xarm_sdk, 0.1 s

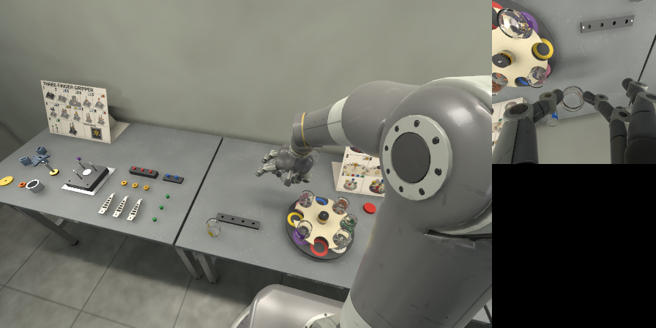R 524 157 241, 22 11 -97, 14 98 14, 34, tips 0 -31 175, 30 94 176, 0 26 178, -30 95 176. Base. Camera 16 176 855, 64 17 -75, 25 -97 0
arm.set_servo_cartesian([524.1, 157.3, 241.3, 171.6, 11.5, 170.1])
arm.set_gripper_position(190)
arm.move_thumb(0.0, -31.2, 175.2)
arm.move_index(30.3, 94.3, 175.9)
arm.move_middle(0.0, 26.1, 177.8)
arm.move_ring(-30.3, 94.6, 176.0)
base.move(0.0, 0.0, 0.0)

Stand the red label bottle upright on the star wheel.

arm.set_servo_cartesian([506.7, 137.5, 240.3, 172.3, 4.6, 182.7])
arm.set_gripper_position(109)
arm.move_thumb(0.0, -10.1, 168.5)
arm.move_index(30.3, 94.4, 175.8)
arm.move_middle(0.0, -5.8, 164.8)
arm.move_ring(-30.3, 94.3, 176.2)
